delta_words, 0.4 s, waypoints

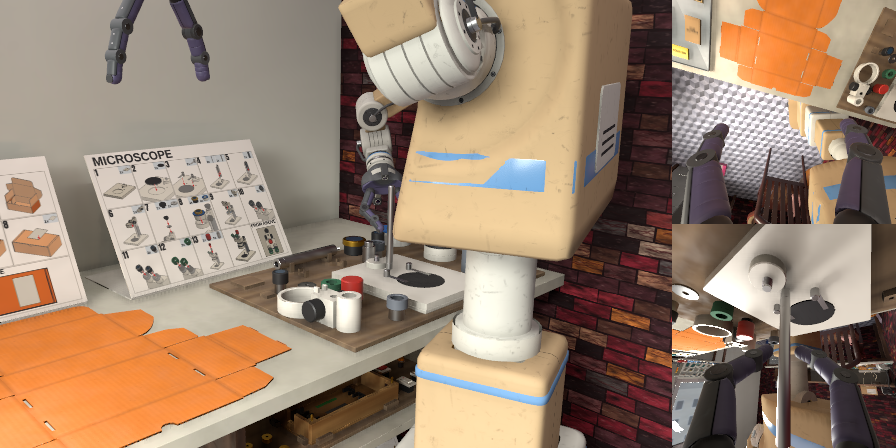R 114 328 1321, 9 65 -75, 99 -1 11, 24, tips 0 -21 146, 0 20 147. L -207 13 805, 0 100 0, 48 0 88, 126, tips 0 75 146, 0 -74 147. Base. Camera 452, 0 24 97, 100 -1 0

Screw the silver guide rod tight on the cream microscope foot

R up 4 away 1 tipaway 1 open 5t500498500i500503500 L right 0 tipaway 0 B500500501
